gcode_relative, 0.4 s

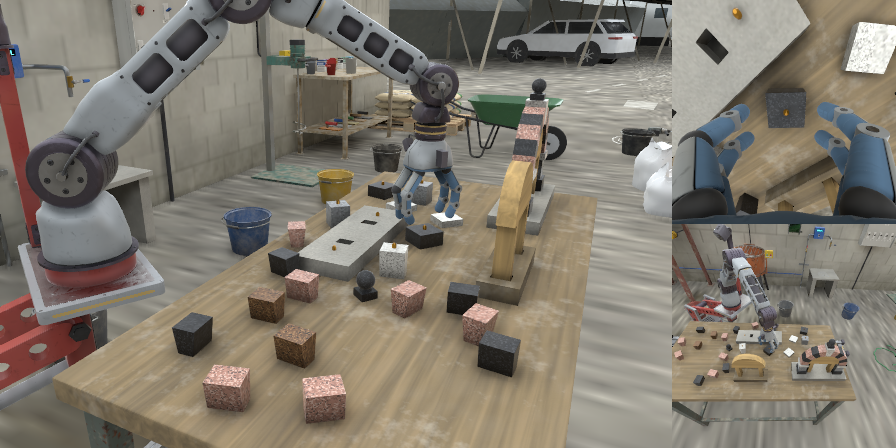R 891 -286 70, 0 0 -100, 99 -16 0, 76, tips 18 -46 147, 18 45 147, -18 45 147, -18 -46 147. Base. Camera 174 -1028 423, 52 78 -35, 83 -56 0

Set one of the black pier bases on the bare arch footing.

G91 G1 X3.9 Y1.7 Z-21.3 A0.4 B-0.3 C0.0 S75.6
